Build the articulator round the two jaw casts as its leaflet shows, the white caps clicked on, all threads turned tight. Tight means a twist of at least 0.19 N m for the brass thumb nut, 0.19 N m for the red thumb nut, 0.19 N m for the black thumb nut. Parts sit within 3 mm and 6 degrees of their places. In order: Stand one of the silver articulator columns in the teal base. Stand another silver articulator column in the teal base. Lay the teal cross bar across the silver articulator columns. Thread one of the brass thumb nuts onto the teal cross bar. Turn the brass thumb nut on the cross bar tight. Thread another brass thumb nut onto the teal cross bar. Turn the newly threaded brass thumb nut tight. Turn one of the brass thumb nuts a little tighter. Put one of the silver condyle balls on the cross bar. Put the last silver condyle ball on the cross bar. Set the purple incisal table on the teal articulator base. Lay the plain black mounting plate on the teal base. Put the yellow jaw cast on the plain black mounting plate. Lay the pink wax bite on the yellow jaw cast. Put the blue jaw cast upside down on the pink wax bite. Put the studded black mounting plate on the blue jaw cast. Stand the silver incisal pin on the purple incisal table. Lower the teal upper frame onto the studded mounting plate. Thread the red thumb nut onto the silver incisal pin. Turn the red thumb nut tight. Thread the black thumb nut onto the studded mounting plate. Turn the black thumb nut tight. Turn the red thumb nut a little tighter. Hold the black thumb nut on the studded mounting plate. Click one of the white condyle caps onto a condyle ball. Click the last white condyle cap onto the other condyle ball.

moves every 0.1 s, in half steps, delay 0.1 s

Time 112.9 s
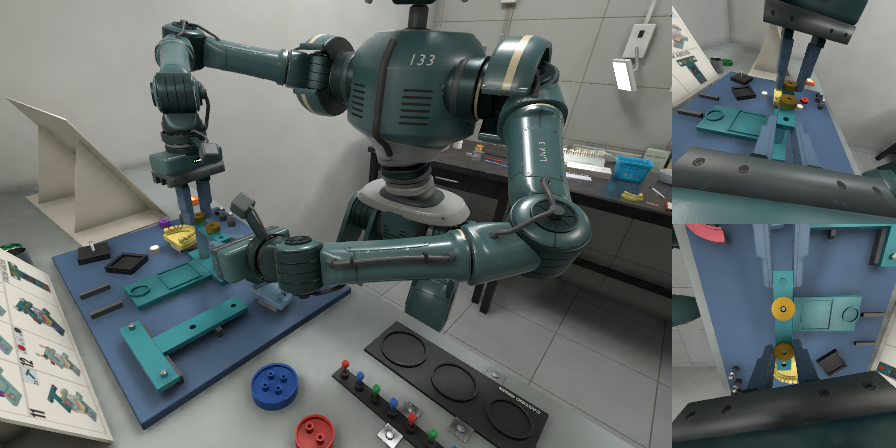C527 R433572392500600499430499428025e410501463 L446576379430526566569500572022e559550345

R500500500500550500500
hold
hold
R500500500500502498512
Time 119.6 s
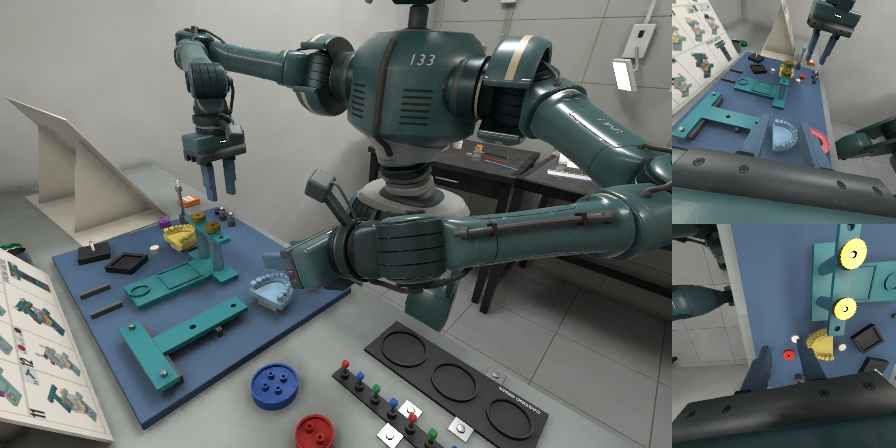C527 R436572421500600499449499414036e409508494 L482563352433547557565500576041e594529337

R491558565502482500500 L607462432479492472500
R495544529500492500500 L598464437479494474500
R497524508 L575474449484496480500
L547484469491496487500
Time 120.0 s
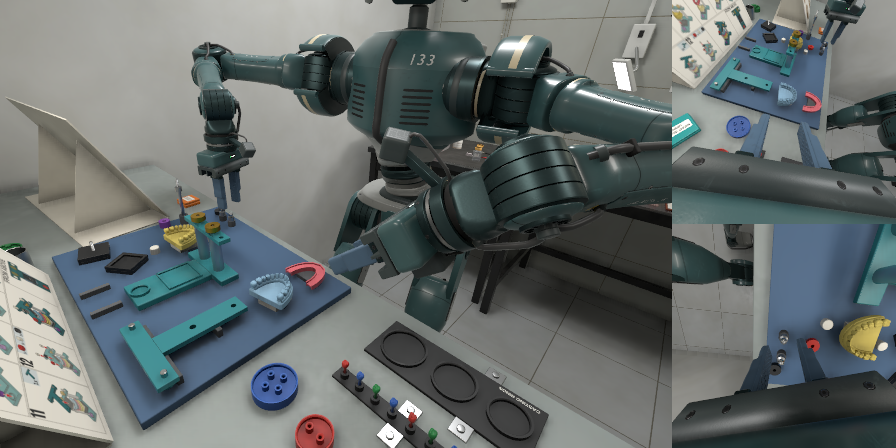C527 R434583433500600499460499408036e411512503 L503555338441567544560500580041e607519341

R500500500 L523492485
L506496495498500498500
L500500498
hold
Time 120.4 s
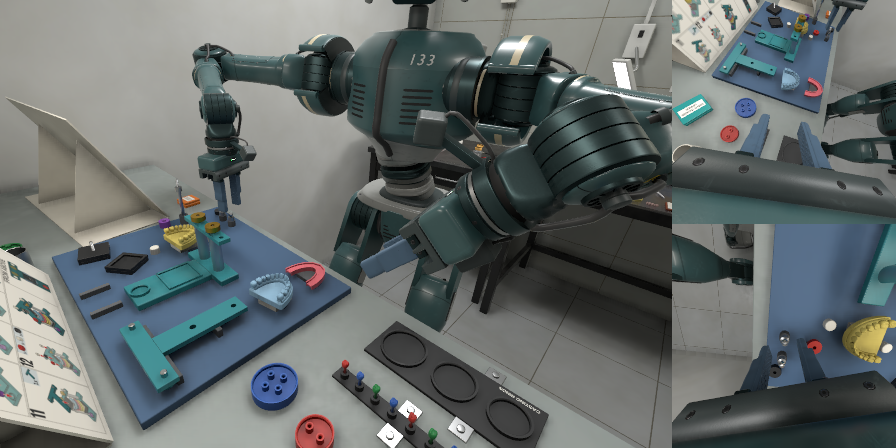C527 R434584433500600499460499408036e411512503 L508553335443571541559501581041e609518341

R500502500500500500493
R500518500
R500536500502500500500e496498482
R498538498e494500485
